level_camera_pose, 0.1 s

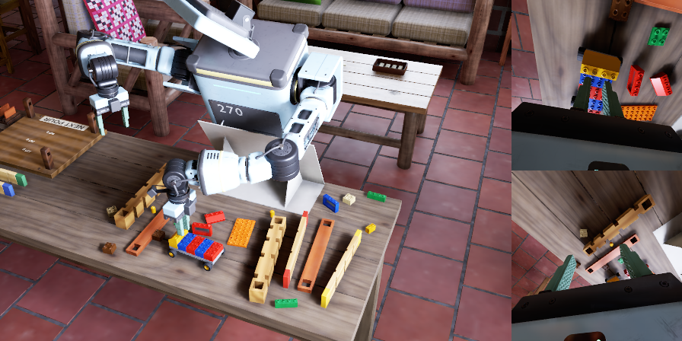R -480 934 1558, -3 100 0, 79 2 62, 75. L -249 1150 1300, 1 100 0, 45 0 89, 20. Base. Camera 1244, -1 58 81, 100 2 0
R380734639497600500579502562075 L438787575501600500545500589020 B500500500

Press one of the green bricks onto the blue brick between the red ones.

L445786569501600500540500591034
